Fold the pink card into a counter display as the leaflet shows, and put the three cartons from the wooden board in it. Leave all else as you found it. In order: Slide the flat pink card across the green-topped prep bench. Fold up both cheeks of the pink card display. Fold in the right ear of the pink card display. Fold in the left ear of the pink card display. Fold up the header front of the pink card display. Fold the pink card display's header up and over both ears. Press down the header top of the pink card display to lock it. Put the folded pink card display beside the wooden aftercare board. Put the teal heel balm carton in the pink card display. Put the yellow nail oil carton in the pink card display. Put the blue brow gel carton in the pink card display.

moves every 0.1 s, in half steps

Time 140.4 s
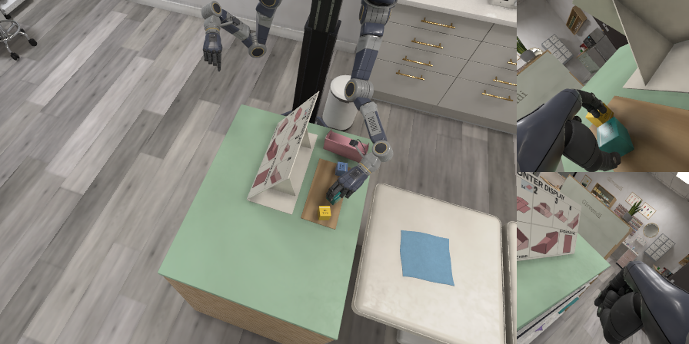C559 R462748528503591458505458410000t521544581i518548625m506543574r490541566l477539560e503769593 L581790397470593478574537556065t515493625i523413625m506413625r490460566l478461560e609749497

L502522502
L502506502
hold
Lt500496500i500505500m500504500
Lt500488500i500512500m500512500
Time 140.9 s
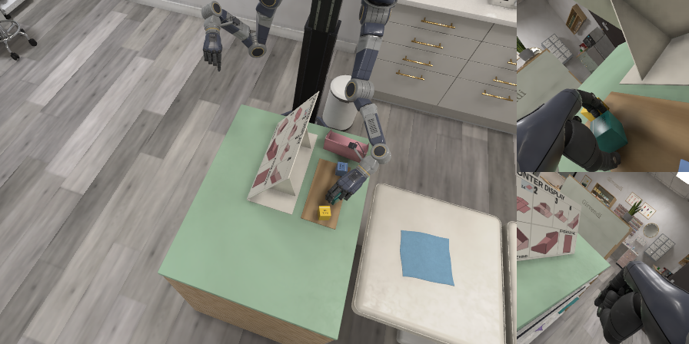C559 R462748528503591458505458410000t521544581i518548625m506543574r490541566l477539560e503769593 L581794397470593477574537556064t515493625i523414625m506413625r490460566l478461560e609749497

Li500512500m500512500
Lt500489500i500512500m500512500
Lt500490500i500510500m500511500
Lt500501500i501500500m500501500
Lt501494498i500501499m500502498r500500499l500500499
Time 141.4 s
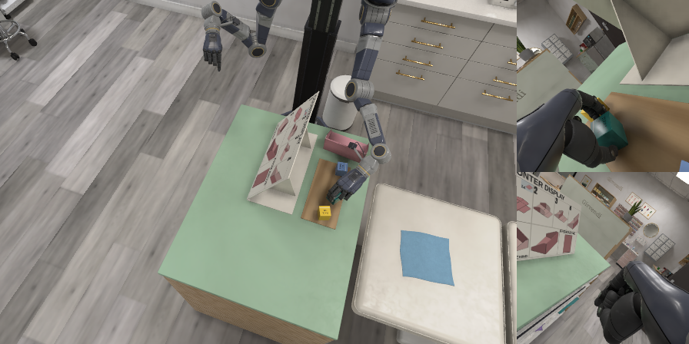C559 R462748528503591458505458410000t521544581i518548625m506543574r490541566l477539560e503769593 L581793397470593477574537556042t515484625i524427626m506427626r490460566l478461560e609749497

Lt501486497i499504499m500504497r500500497l501500497
Lt502482496i499507498m500507497
Lt501484497r500500497
Lt501483497i499510498m500509498r500500497l501499497
Li499509499
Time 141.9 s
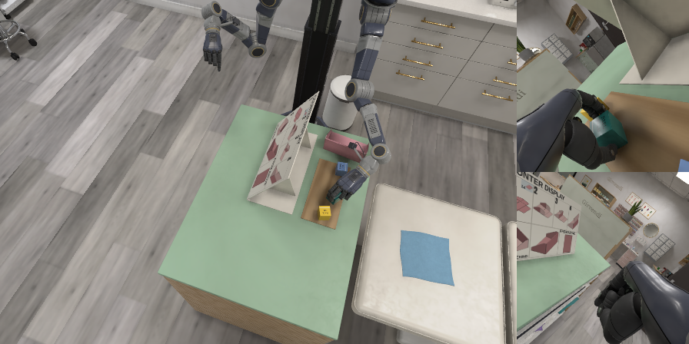C559 R462748528503591458505458410000t521544581i518548625m506543574r490541566l477539560e503769593 L581794397470593477574537556040t515481624i524426625m506426625r490460563l479461557e609749497

Lr500500497
Lr500499497l500500498
hold
L502494502r500499497l500500498
L502480502
L500460502
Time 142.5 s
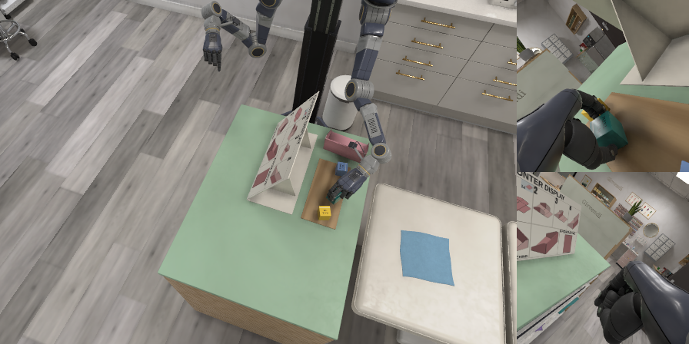C559 R462748528503591458505458410000t521544581i518548625m506543574r490541566l477539560e503769593 L581792398470593477574537556040t515482624i524427625m507427625r490459557l479460552e609749497

L501428504r500499499l500499499
L504406511500498500500
L507422542500492500500
L510450578500486500500r499499499l500499499
L514476601500482500500
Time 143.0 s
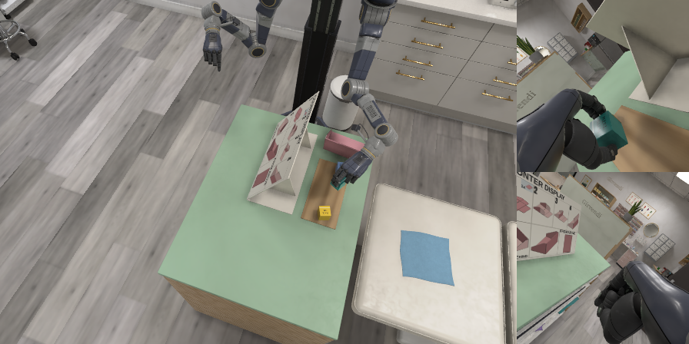C559 R462749528503591458505458410000t521544581i518548625m506543574r490541566l477539560e503769593 L582773406472593475570537561040t515482624i524427625m507427625r490458556l478459551e607756505

L517494614500480500500e498562608
L518504618502480502500
L520506619502480502500
L521506617502478500500
L519504616502478500500
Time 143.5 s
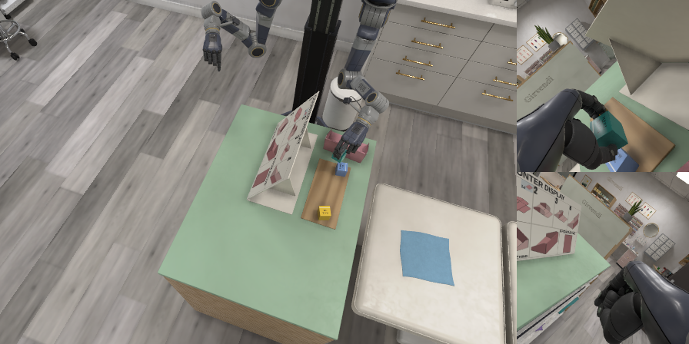C559 R462748528503591458505458410000t521544581i518548625m506543574r490541566l477539560e503769593 L587773438477593470556538574040t515482624i524427625m507427625r490458556l478458551e612770539

L519504616500480500500
L519504616500480500500
L516504599502482500500
L513502574502486500500
L509502547500492500500
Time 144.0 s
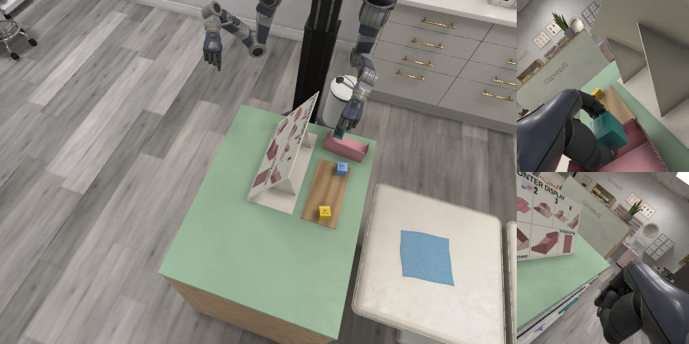C559 R462748528503591458505458410000t521544581i518548625m506543574r490541566l477539560e503769593 L591774464482593467543538582040t515482624i524427625m507427625r490458556l478458551e629767571

L504502527500496500500
L501502513
L501500504
hold
hold
L505518507
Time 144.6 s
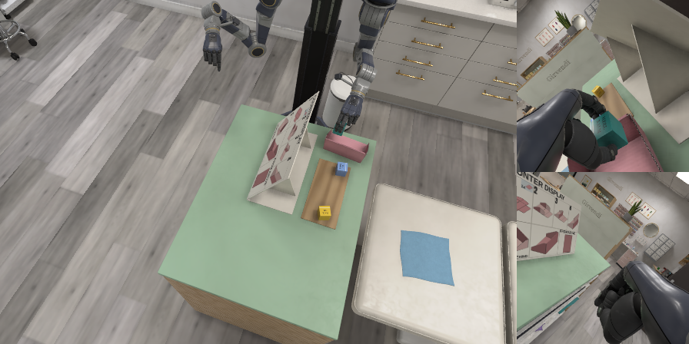C559 R462749528503591458505458410000t521544581i518548625m506543574r490541566l477539560e503769593 L591774469483593466541538583040t515482624i524427625m507427625r490458556l478458551e632765576

L504538511500502500500
L504552511
L502560509
L501560504
L502554502
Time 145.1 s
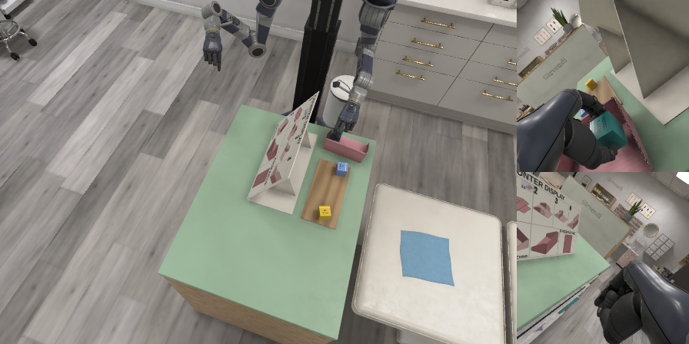C559 R462748528503591458505458410000t521544581i518548625m506543574r490541566l477539560e503769593 L592788471483593466542538583040t515482624i524427625m507427625r490458556l478458551e636762582

L502540502
L502524502t501487498i499506499m499505499r500499500
L502510502t500495500i500502500m500502500r500499500
Lt500501500i500499500m500499500r500501500
L502500500t500502500i500498500m500498500r500501500
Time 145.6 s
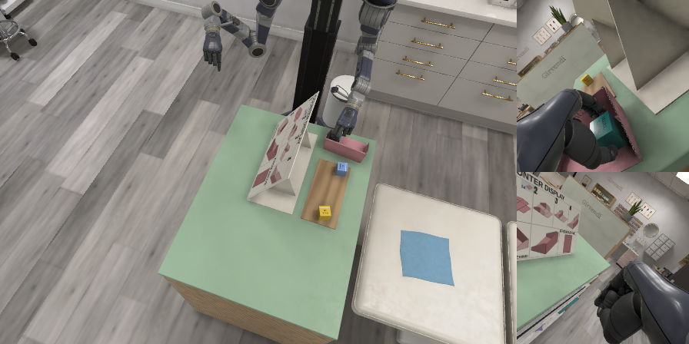C559 R462748528503591458505458410000t521544581i518548625m506543574r490541566l477539560e503769593 L592794471483593466541538583042t515483624i524426625m506426625r490457556l478458551e637761582

Lt500503500i500497500m500497500
Lt500504500i500496500m500496500
Lt500507500i500492500m500492500r500501502l500502504
Lt500505500r500501506l500501503
Ll501502506
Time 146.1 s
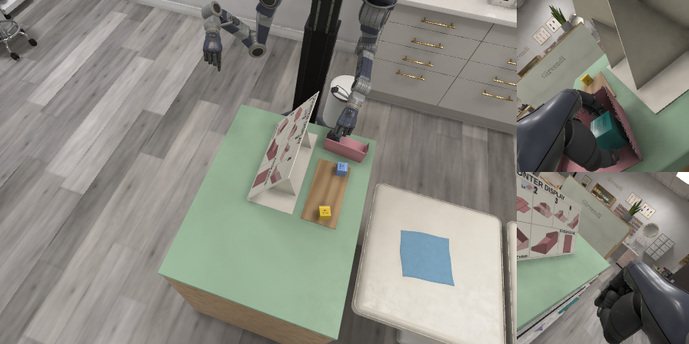C559 R462748528503591458505458410000t521544581i518548625m506543574r490541566l477539560e503769593 L592795471483593466542538583056t515490624i524418625m506418625r490459558l478460553e637761582

hold
L500496502r500500502l500500503
L500482502t500499500r500500502l500500502
L502464500t501500500i500499500m500499500r500500502
L502434500r500500502
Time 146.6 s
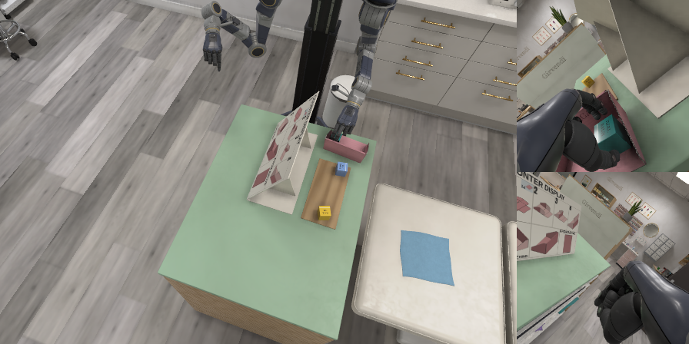C559 R462748528503591458505458410000t521544581i518548625m506543574r490541566l477539560e503769593 L592791471483593466542538583058t515490624i524417625m506417625r490459563l478460558e636761582

L499410494t500501500r500500502l501500501
L492410468501496504500i500499500m500499500r500500502
L486424440502490509500
L479446414501486513500l500501501
L476468399501484513500
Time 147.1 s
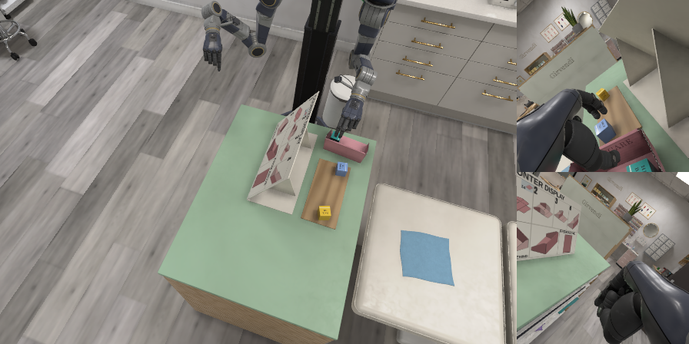C559 R462748528503591458505458410000t521544581i518548625m506543574r490541566l477539560e503769593 L589770458480592466534539586060t515491624i524416625m506416625r490459566l479461559e625770564

L475478395503484513500
L475482395501484515500t500501500i500499500m500499500
L475490395499484514500
L475498395501484513500i500499500
L473506392501484515500t500501500
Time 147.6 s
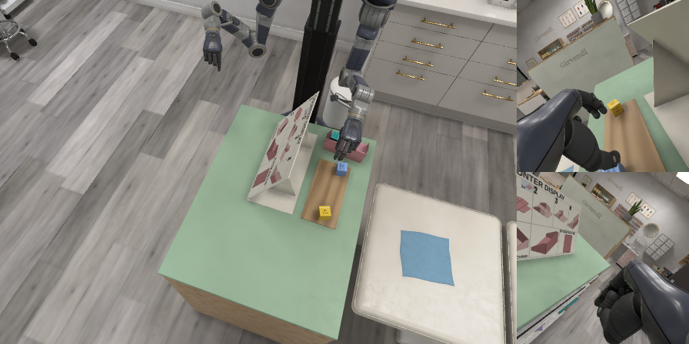C559 R462748528503591458505458410000t521544581i518548625m506543574r490541566l477539560e503769593 L581766428473590465515540591062t515491624i524415625m506415625r490459566l478461560e610769536

L473514392501482515500t500501500i500499500m500499500
L475520395501482515500e457472434
L475522397499482516500t500501500i500499500m500499500e456466436
L474528399499482516500t500501500i500499500m500499500
L476532401499482514500i500499500m500499500
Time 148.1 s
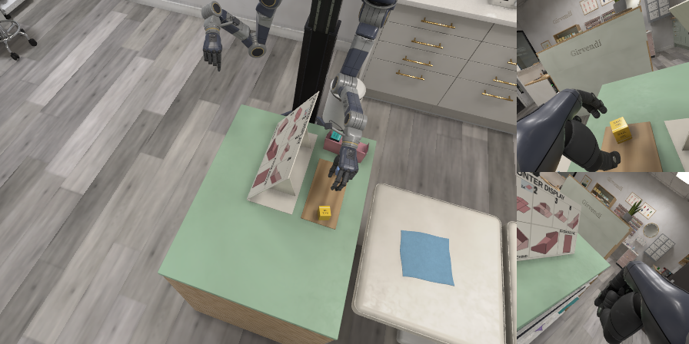C559 R462748528503591458505458410000t521544581i518548625m506543574r490541566l477539560e503769593 L574771398466586462495539592064t515492624i524414625m507414625r490459566l478461560e599760516

L480532410500484512500t500501500
L481528425500486510500
L487520452501490506500
L495510476
L499506494498498502500
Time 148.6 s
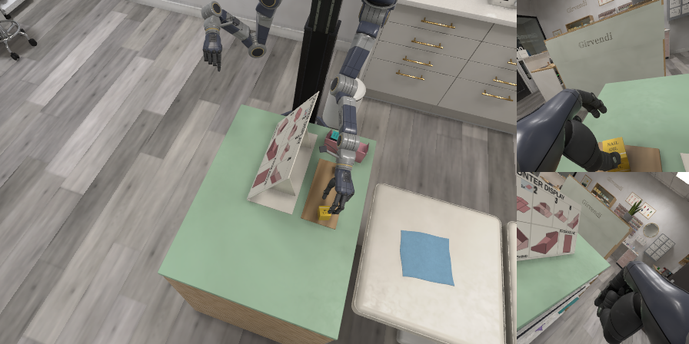C559 R462749528503591458505458410000t521544581i518548625m506543574r490541566l477539560e503769593 L569777380464584460483536592065t515493624i524413625m507413625r490459566l478461560e594750502

L502500500
hold
hold
L500522502
L500542502500502500500
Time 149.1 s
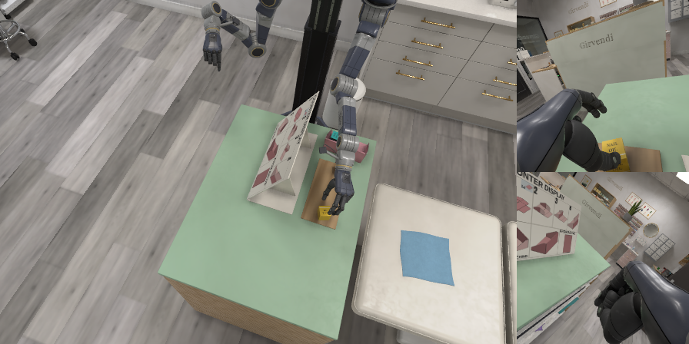C559 R462748528503591458505458410000t521544581i518548625m506543574r490541566l477539560e503769593 L569779380463583459482537591065t515493624i524413625m507413625r490459566l478461560e594750502

L502552500
L504552501
L502548502
L502538502
L502520502
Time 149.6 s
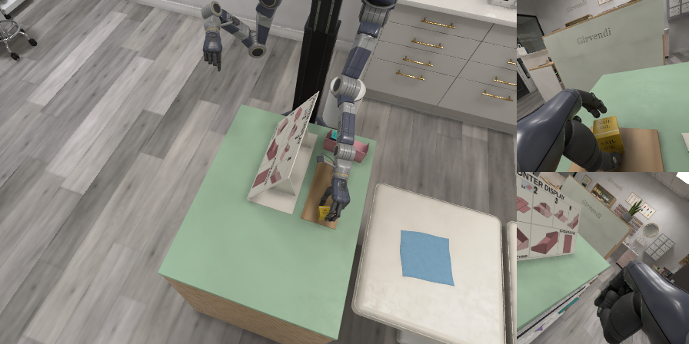C559 R462748528503591458505458410000t521544581i518548625m506543574r490541566l477539560e503769593 L569792380463583459483537591065t515493624i524413625m507413625r490459566l478461560e597749501

L502506502
hold
Lt500496500i500505500m500504500
Lt500488500i500512500m500512500
Li500512500m500512500
Lt500489500i500512500m500512500
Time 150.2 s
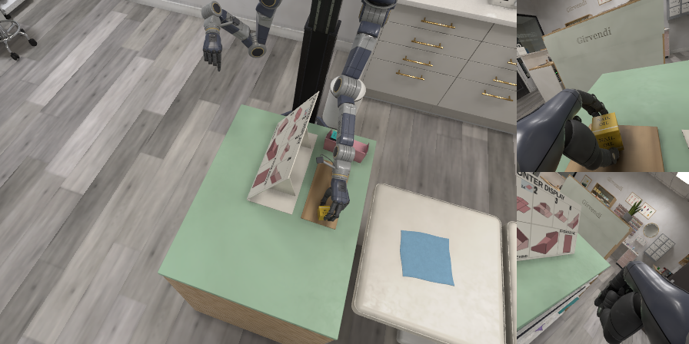C559 R462749528503591458505458410000t521544581i518548625m506543574r490541566l477539560e503769593 L569794380463583459483537591052t515487625i524421625m507420625r490459566l478461560e597749501

Lt500490500i500510500m500511500
Lt500496499i500502499m500501499
Lt501489498i499503499m500502498r500500497l501499498
Lt502482496i499505498m499504497
Lt501484497m499506498l501499497
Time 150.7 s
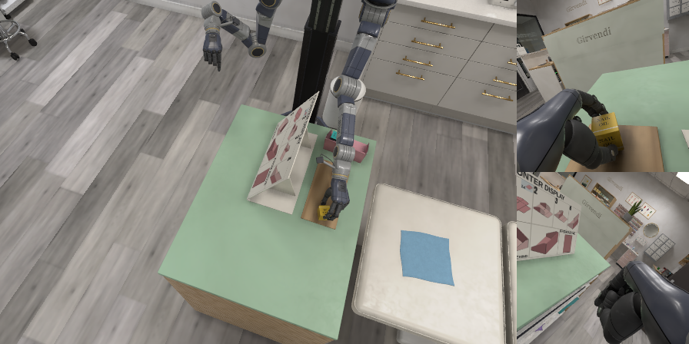C559 R462749528503591458505458410000t521544581i518548625m506543574r490541566l477539560e503769593 L569794380463583459483537591043t515483624i524425625m507425625r490459564l479461559e597749501

Lt501483497i499510499m499509499r500500497l501500497
hold
Lm500509498r500500497l500500498
Lr500500497l500500498
hold
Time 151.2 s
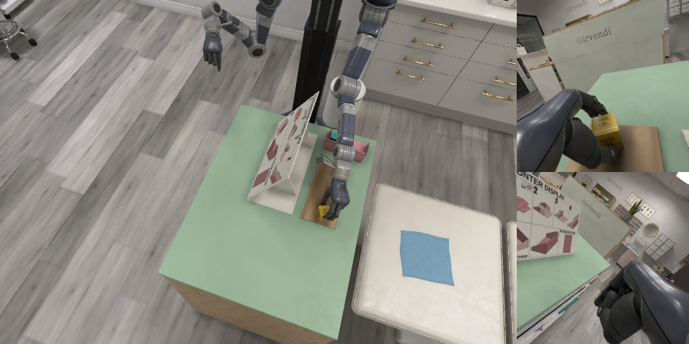C559 R462748528503591458505458410000t521544581i518548625m506543574r490541566l477539560e503769593 L569794380463583459483537591041t515482624i524426626m506426625r490460560l479460555e597749501

Lr500499497l500499498
L502496502
L502482502
L502460502m500507498r500499498l500499498
L502428502
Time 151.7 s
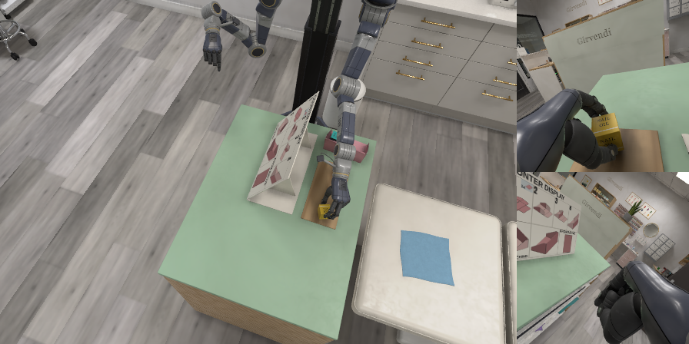C559 R462749528503591458505458410000t521544581i518548625m506543574r490541566l477539560e503769593 L569790380463583459483537591041t515482624i524427626m506427625r490459557l478459552e596750502

L506408509500502500500
L520420541500506500500
L534448574500512500500
L542474594500516500500
L546492602500518500500
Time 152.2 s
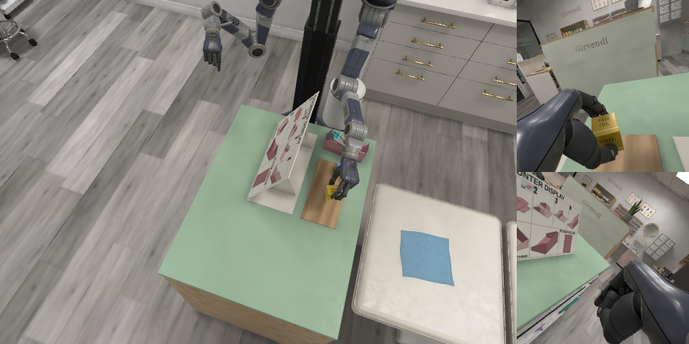C559 R462749528503591458505458410000t521544581i518548625m506543574r490541566l477539560e503769593 L574773391461583461488538592041t515482624i524427626m506427625r490458556l478459551e600759513

L548502604500518500500
L545504605502518500500
L545504605502518500500
L548504604502518500500
L548504604500518502500
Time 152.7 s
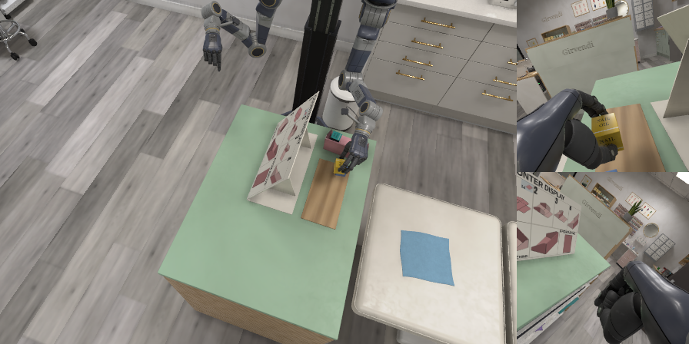C559 R462749528503591458505458410000t521544581i518548625m506543574r490541566l477539560e503769593 L587773423455584469505537593041t515482624i524427626m506427625r490458556l478459551e612769535

L547504606500518502500
L549504606502518500500
L548502604502518500500
L547502600502518500500
L544504593502516500500
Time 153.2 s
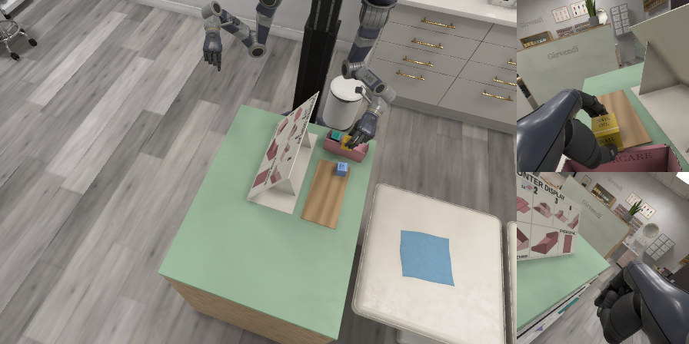C559 R462748528503591458505458410000t521544581i518548625m506543574r490541566l477539560e503769593 L597773449451584475518537591041t515482624i524427626m506427625r490458556l478459551e618771556

L532504570500512502500
L523502546500508502500
L515502528502506500500
L510502519
hold
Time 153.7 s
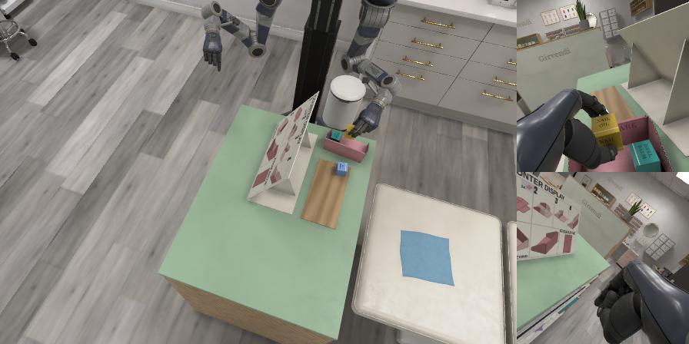C559 R462749528503591458505458410000t521544581i518548625m506543574r490541566l477539560e503769593 L604774464449584480526537589041t515482624i524427626m506427625r490458556l478459551e619770565

L503500505
hold
Lt500482496r499499500
L502502502
L502518500
L502536500
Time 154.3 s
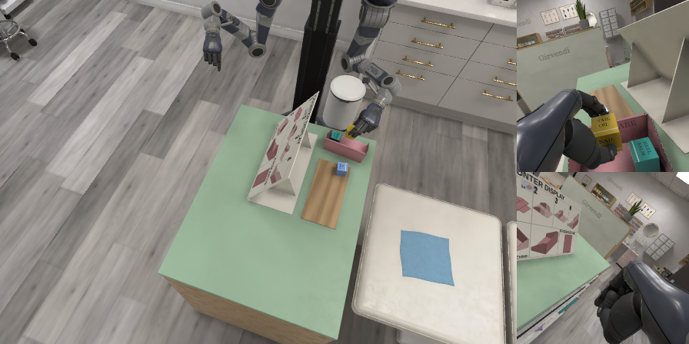C559 R462749528503591458505458410000t521544581i518548625m506543574r490541566l477539560e503769593 L604776464449584481526537589040t514482624i524427626m506426625r490457556l478459551e619769566

L502552502
L500560502
L502560502
L502552502
L502538502t502483497
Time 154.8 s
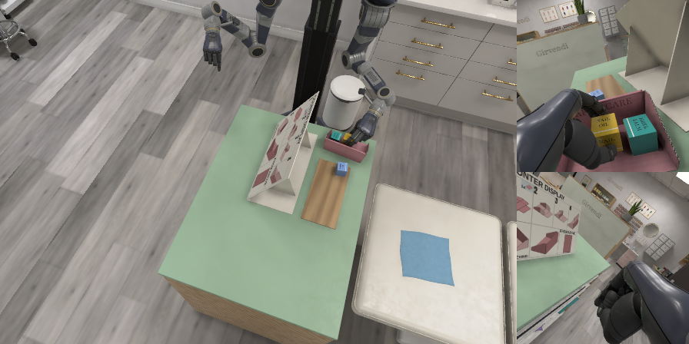C559 R462748528503591458505458410000t521544581i518548625m506543574r490541566l477539560e503769593 L604791464448583480526537589040t514482624i524427626m506426625r490457556l478459551e620768570

L502524502t502487498i500506499m500505499
L502512502t501496500i500502500m500502500
Lt500501500i500499500m500499500
L500500502t499502500i500498500m500498500
Lt499503500i500497500m500497500
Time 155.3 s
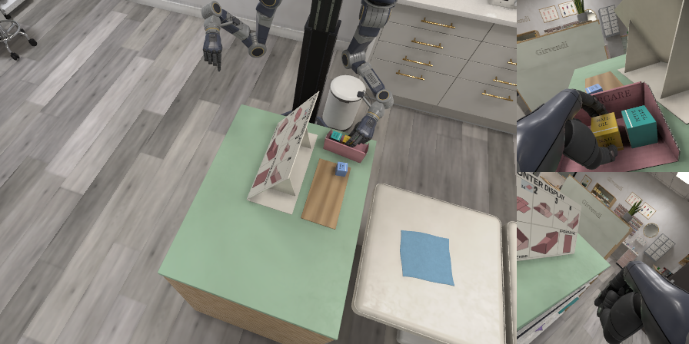C559 R462748528503591458505458410000t521544581i518548625m506543574r490541566l477539560e503769593 L604795464449584480526537589044t514483624i524425626m507424625r490457556l478459551e620768570

Lt499504500i500496500m500496500
Lt500507500i500492500m500493500r500500503l500500503
Lt501505500r500501504l500501503
Lr500502507l501502506
Li500499500r500501504l501501504
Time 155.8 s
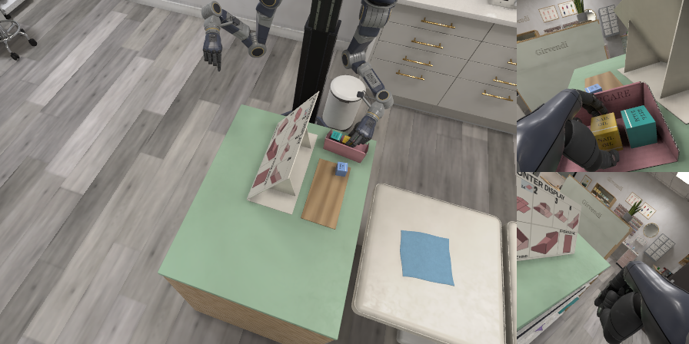C559 R462749528503591458505458410000t521544581i518548625m506543574r490541566l477539560e503769593 L604795464449584481526537589058t514490624i524417626m507417625r490458559l478459554e620768570

L502496500t501500500r500499504l500500503
L502482500r500500502l500500502
L502460502i500499500m500499500r500500502
L502430500
L498410491500498498500t500502500i500498500m500498500r500501501l501500501
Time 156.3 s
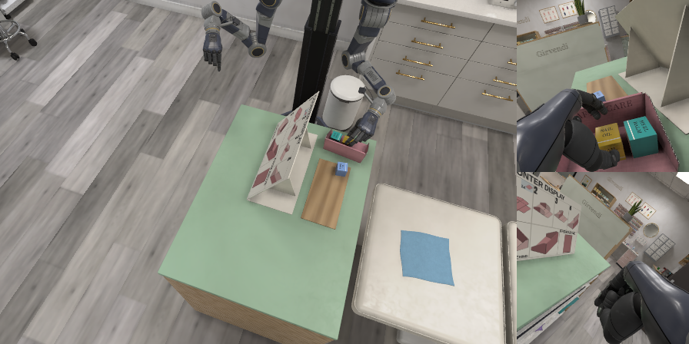C559 R462748528503591458505458410000t521544581i518548625m506543574r490541566l477539560e503769593 L604786464449583480526537589059t515490624i524416626m507416625r490459564l478460558e619769569

L485424462499492485500r500501501
L472452429496484473500t500503500i500498500m500498500
L462482406493478466500r500500501l500501501
L460502398493476464500i500498500m500498500
L461508404493478466500t500501500
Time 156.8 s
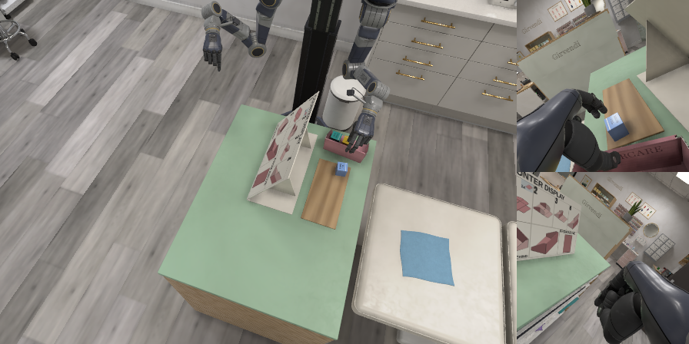C559 R462749528503591458505458410000t521544581i518548625m506543574r490541566l477539560e503769593 L597776444474592472521534592064t515493624i524414626m507414625r490460566l478461560e618771551

L466508417492480470500
L477508444494486478500
L488504471497494487500
L496502489497498493500
hold
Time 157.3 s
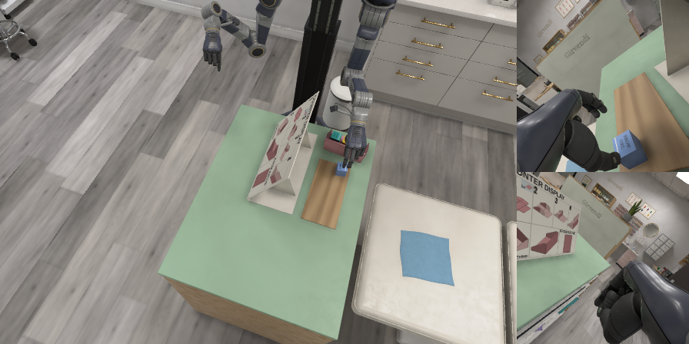C559 R462749528503591458505458410000t521544581i518548625m506543574r490541566l477539560e503769593 L593777430494594466517534592065t515493624i524413626m507413625r490460566l478461560e614771540

hold
hold
L500522502500498500500
L499542504500496500500
L499552504
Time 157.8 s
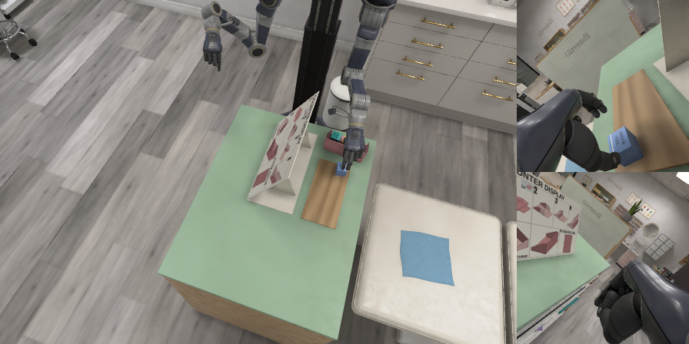C559 R462749528503591458505458410000t521544581i518548625m506543574r490541566l477539560e503769593 L592782430495594466516534593066t515493624i524413626m507413625r490460566l478461560e614771542

L501552504
L502550502
L502540500
L502522502
L502506502
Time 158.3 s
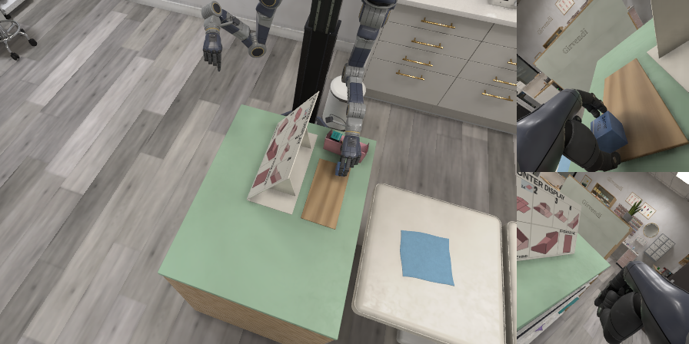C559 R462748528503591458505458410000t521544581i518548625m506543574r490541566l477539560e503769593 L592793430495594466516534593066t515493624i524413626m507413625r490460566l478461560e616771546

hold
Lt500496500i500503500m500504500
Lt500488500i500510500m500512500
Lt500488500i500510500m500512500
Lt500489500i500511500m500512500
Lt500490500i500513500m500511500
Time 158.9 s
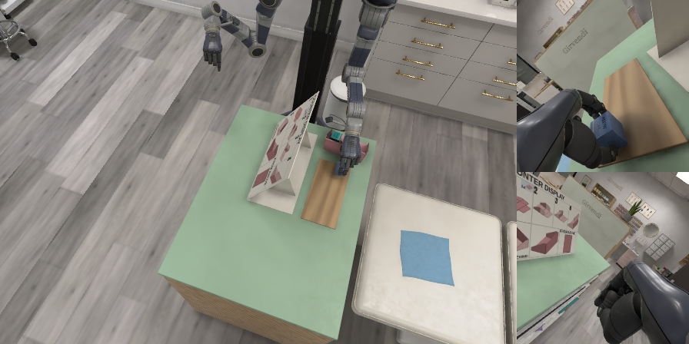C559 R462749528503591458505458410000t521544581i518548625m506543574r490541566l477539560e503769593 L592793430495594466516534593044t515482625i524423626m507424625r490460566l478461560e616771546

Lt500500499i500502500m500501500
Lt501493499i499502499m499503499r500500498l501499498
L502502502t501485497i499503498m499505497r500500497
Lt501483497i499506498m499507497l501499497
Lt501482496i499509498m500510497r500500497l501500497
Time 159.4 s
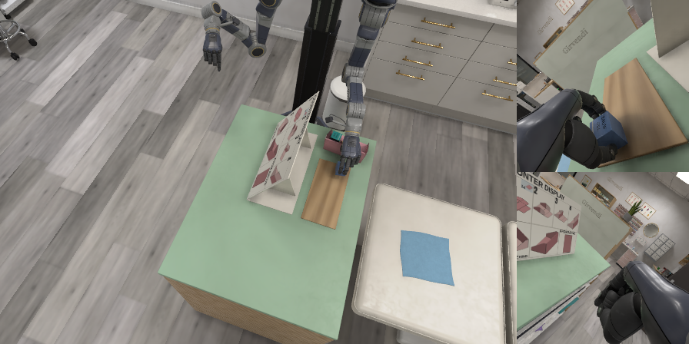C559 R462749528503591458505458410000t521544581i518548625m506543574r490541566l477539560e503769593 L592794430495594466516534593041t515481624i524426625m506426625r490459564l479461558e616771546

Lt501483497r500500497
Ll500500498
Lm500509498r500500497l500500498
hold
Lr500499497l500499498
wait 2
L502500500r500499498l500499498
hold
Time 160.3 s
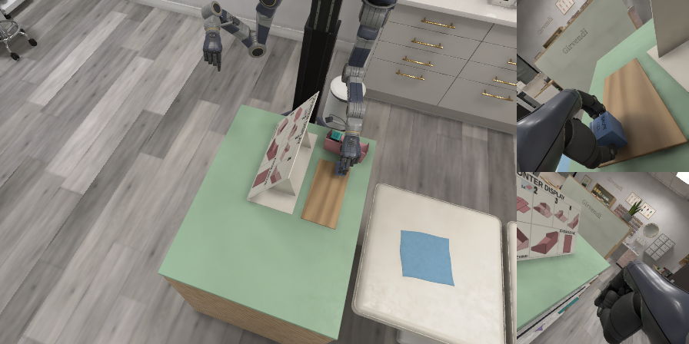C559 R462749528503591458505458410000t521544581i518548625m506543574r490541566l477539560e503769593 L592793430495594466516534593040t515481624i523426625m506427625r490459558l478459553e616771546

hold
L502484500
L502462500r500499499
L502430500
L507410508
